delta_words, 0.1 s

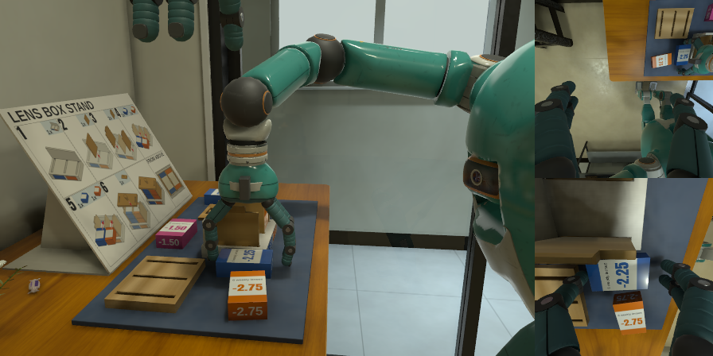R -31 281 608, 0 100 0, 100 0 -8, 100, tips 0 -59 146, 12 58 147, -12 58 146. L -47 -32 341, 0 100 0, 21 0 98, 126, tips 0 75 145, 12 -74 147, -12 -74 147. Base. Camera 1070, 0 25 97, 100 1 0

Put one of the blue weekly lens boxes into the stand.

R left 6 down 6 away 1 close 11t500506500i500495500m500495500 L right 0 B500500500
